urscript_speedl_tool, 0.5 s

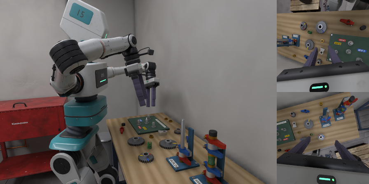R 19 188 761, 24 97 -3, -12 0 -99, 110. L 70 303 1078, -4 92 -38, -54 30 79, 46. Base. Camera 491, -1 20 98, 100 3 0

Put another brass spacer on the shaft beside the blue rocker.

speedl(in_tool([0.000, 0.000, 0.000, 0.00, 0.00, 0.00]), a=5) # right
rq_move(36) # right
speedl(in_tool([0.022, -0.043, 0.214, 0.04, 0.73, -1.15]), a=5) # left
rq_move(163) # left
set_base([0.000, 0.000, 0.000])
